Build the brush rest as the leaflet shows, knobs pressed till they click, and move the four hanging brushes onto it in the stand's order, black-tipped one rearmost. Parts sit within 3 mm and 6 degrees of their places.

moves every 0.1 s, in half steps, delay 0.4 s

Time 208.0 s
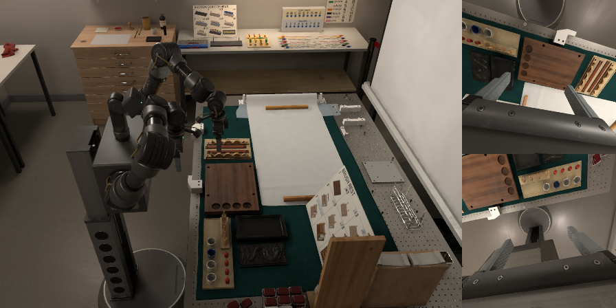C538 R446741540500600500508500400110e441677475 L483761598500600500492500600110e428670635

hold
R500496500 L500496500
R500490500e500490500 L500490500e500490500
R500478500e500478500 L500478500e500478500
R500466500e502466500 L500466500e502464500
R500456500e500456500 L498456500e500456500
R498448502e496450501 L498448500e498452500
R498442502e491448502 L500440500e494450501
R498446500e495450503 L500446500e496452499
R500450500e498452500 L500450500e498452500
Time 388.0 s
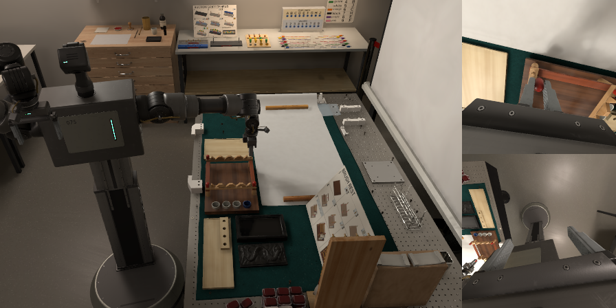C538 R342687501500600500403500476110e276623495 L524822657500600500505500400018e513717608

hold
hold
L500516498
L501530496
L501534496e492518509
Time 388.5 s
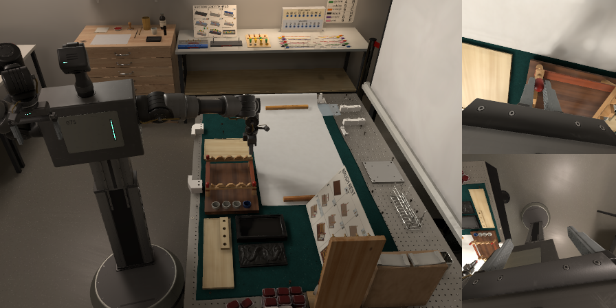C538 R342687501500600500403500476110e277623495 L524822659500600500505500400018e512718610

L502524498e495510513
L500520500
L500516502
L500510500
hold
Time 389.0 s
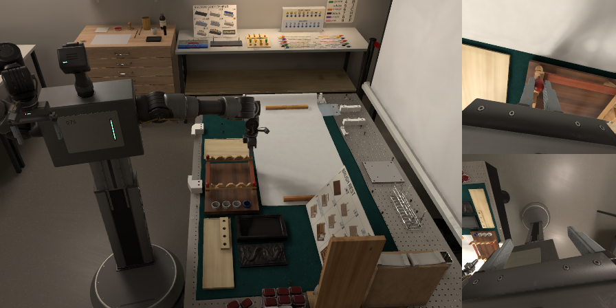C538 R341687501500600500403500476110e277623495 L524826659500600500505500400018e511721611

hold
hold
hold
L500502500500500500513
hold
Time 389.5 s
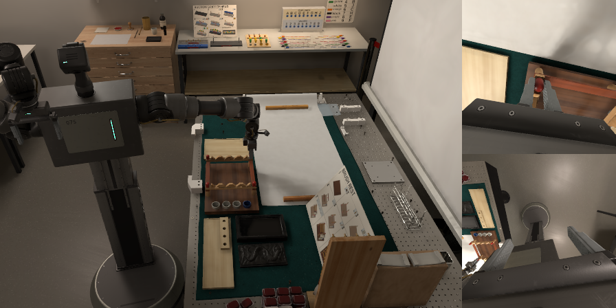C538 R341687501500600500403500476110e277623495 L524830659500600500505500400018e510723612

hold
hold
hold
hold
L498476500
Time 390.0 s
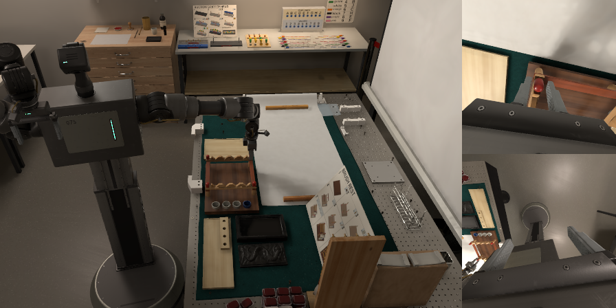C538 R341687501500600500403500476110e277624495 L524830659500600500505500400031e510723612

L498456498
L501456486
L499476473
L500498471
L502514480
L502524490
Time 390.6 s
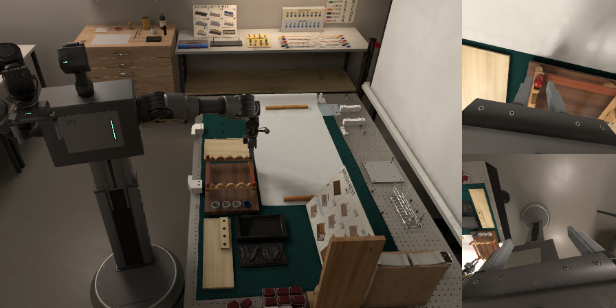C538 R342687501500600500403500476110e277623495 L524825659500600500505500400031e511720611

L500524498
L498520500
L498518498
L500506498
L502494498
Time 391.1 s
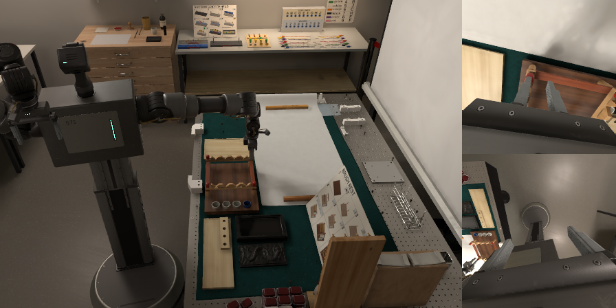C538 R341687501500600500403500476110e277623495 L525825654500600500505500400031e513715608

L502492500
L500492500498500500500
hold
hold
hold
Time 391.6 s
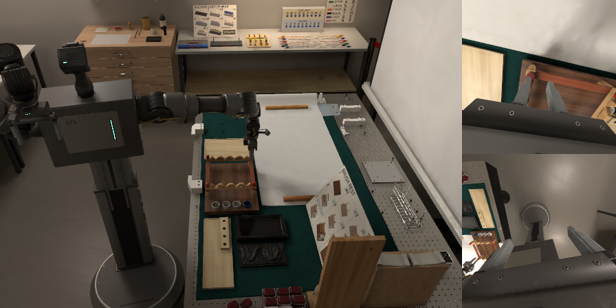C538 R342687501500600500403500476110e276624495 L525825654500600500505500400031e513715608

R502500500507498495460e480506498 L500488498
R504502503517498489460e463516492 L500476492
R502502502526496481460 L497470467
R498504500531494478460 L493474437500498500500
R495502497534494474460 L490482410
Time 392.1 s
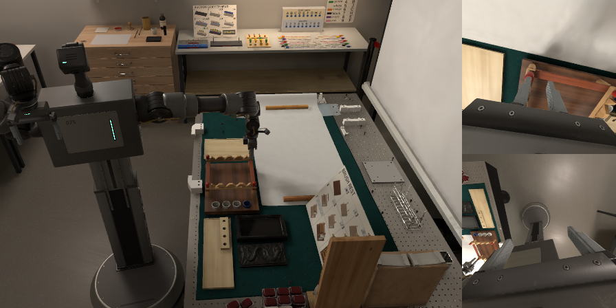C538 R341687501500600500403501476110e277623495 L524824654500600500505500400031e513714608

R498500498534494474466 L489488396500498500500
R500498500534496474500 L490496392500498500500
R503496505534496474500 L491498394
R501496504533496476500 L493500394500498502500
R498494502531496478500 L491498394
